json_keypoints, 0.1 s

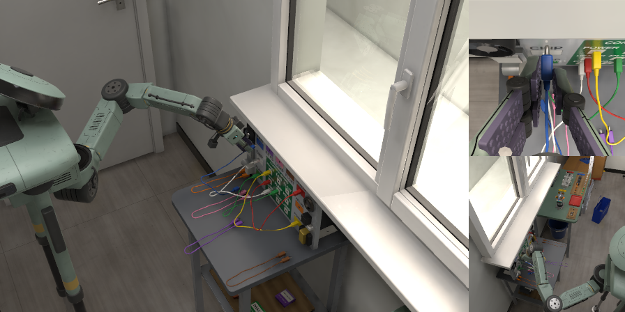R 796 -83 965, 54 -4 -84, -8 -100 0, 11. Base. Camera -64 -1390 2361, 39 63 -68, 84 -54 -1
{"arm": {"points": [731.8, -77.8, 1065.8, 797.7, -67.3, 964.9, 795.2, -98.1, 964.8]}, "base": [0.0, 0.0, 0.000]}

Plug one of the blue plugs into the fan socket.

{"arm": {"points": [731.6, -77.7, 1065.6, 797.1, -72.7, 964.6, 795.5, -92.6, 964.6]}, "base": [-0.1, 0.0, 0.000]}
